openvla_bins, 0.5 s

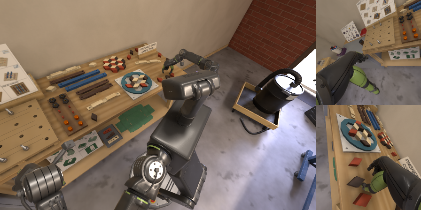R 79 -291 1285, -14 60 79, -99 -9 -10, 29, tips 15 16 124, 15 77 125, 7 44 74, -9 40 66, -21 39 60. L -391 256 505, -15 60 79, 95 31 -6, 96, tips 15 12 123, 21 -106 124, 4 -106 125, -13 -107 122, -28 -104 102. Base. Camera 889, 14 -60 -79

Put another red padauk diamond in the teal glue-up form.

172 115 155 129 116 110 77 128 128 128 128 128 128 128 128 128 128 128 128 128 128 128 128 128 128 128 128 128 255 128 128 128 128 128 128 128 128 128 128 128 128 128 128 128 128 128 128
